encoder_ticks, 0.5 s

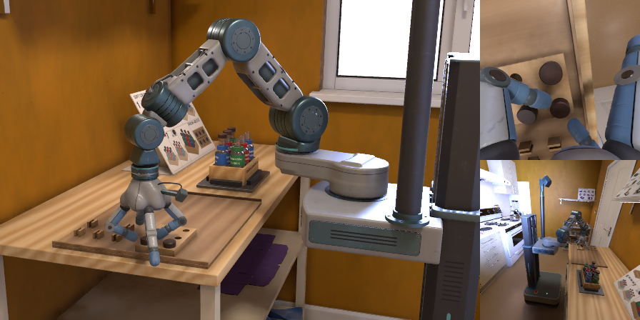R joints 14 -61 37 102 0 41 13, 496 254 818, 0 0 -100, 83 56 0, 38, tips 0 -29 128, 124 0 138, 0 28 127, -124 0 138. Torso joints 571. Base. Camera -69 1365 1331, 29 -93 -25, -95 -30 1
2210,1352,2466,3208,2048,2516,2194,38,0,-29,128,124,0,138,0,28,127,-124,0,138,571,0,0,2048

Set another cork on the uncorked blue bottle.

2218,1343,2485,3202,2048,2502,2195,31,0,-23,127,125,0,138,0,23,127,-124,0,138,571,0,0,2048
